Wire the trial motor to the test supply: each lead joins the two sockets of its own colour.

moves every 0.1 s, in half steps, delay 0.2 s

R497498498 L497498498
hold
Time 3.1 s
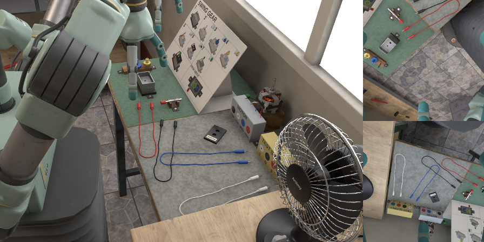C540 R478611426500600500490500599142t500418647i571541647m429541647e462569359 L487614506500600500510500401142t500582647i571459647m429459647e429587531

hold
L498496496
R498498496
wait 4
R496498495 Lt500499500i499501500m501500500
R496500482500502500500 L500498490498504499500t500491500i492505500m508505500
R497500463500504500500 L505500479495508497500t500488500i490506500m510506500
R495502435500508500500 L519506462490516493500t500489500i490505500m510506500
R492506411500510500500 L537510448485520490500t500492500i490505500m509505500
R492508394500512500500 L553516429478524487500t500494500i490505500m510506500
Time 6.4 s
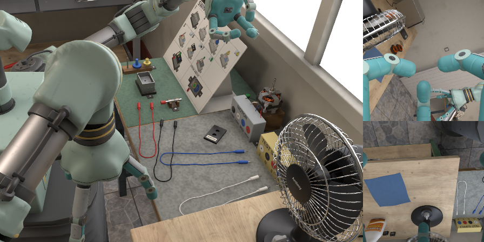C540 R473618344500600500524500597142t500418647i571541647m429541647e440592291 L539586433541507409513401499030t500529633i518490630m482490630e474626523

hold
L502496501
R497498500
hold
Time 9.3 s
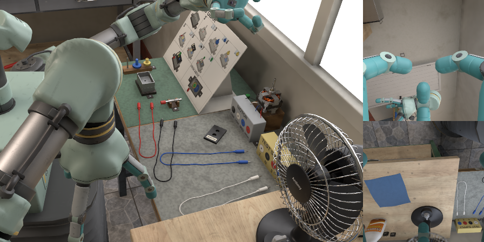C540 R472618344500600500524500597142t500418647i571541647m429541647e439592291 L537572427534476409532412535032t500525633i521488633m479488633e475627521

L501460496463510525500e512506486
L508464499461510527500e513506485
L516470502461506531500e513506485
L524476505463504535500e509504487
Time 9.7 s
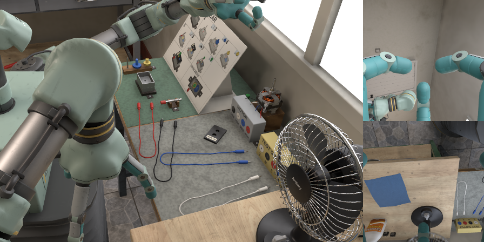C540 R472618344500600500524500597142t500418647i571541647m429541647e440592291 L536566426532462413545425549032t500525633i521488633m479488633e477627519

L531484505462504539500e509504487
L538492505464502543500e512504484
L545504502466500547500
L550516502470500552500
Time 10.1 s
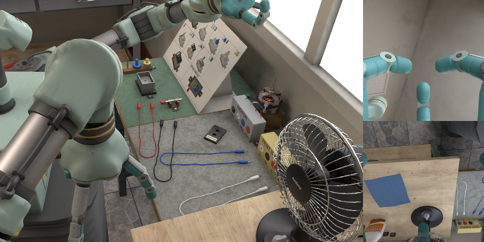C540 R472618344500600500524500597142t500418647i571541647m429541647e439592291 L541562427538451421559447561032t500525633i521488633m479488633e478627518

L554530497473500555500
L555542492477500557500e512504484
L553556488481498560500e512504484
L549570483488498562500e512506484
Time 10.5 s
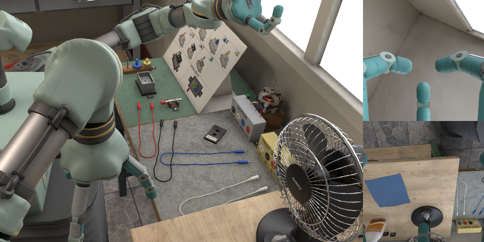C540 R472618344500600500524500597142t500418647i571541647m429541647e439592291 L549564427550451429569473567032t500525633i521488633m479488633e479627516

L542582479492500563500e510504485
L535594471495502565500e513504482
L524602466500504566500e509500484
L514612463504506567500e509500484
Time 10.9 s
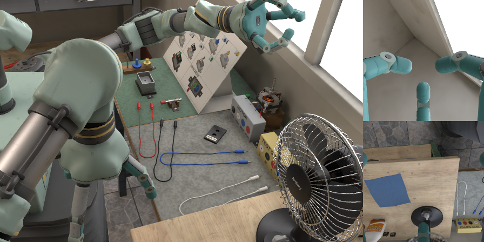C540 R472618344500600500524500597142t500418647i571541647m429541647e439592291 L558575424565465433572504569032t500525633i521488633m479488633e481628513

L506622465508506567500e508498486
L499636470513504571500e506498487
L498660486520500576500e507502490
L496684509529492580500e503504495
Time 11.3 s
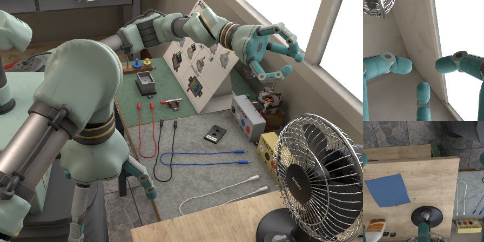C540 R472618344500600500524500597142t500418647i571541647m429541647e439592291 L562596418572495431567533567032t500525633i521488633m479488633e483629511

L496696537534486580500e501502498
L491694560539480577500e499502502
L483684579539478572500e499504504
L473666589541478566500e500504503
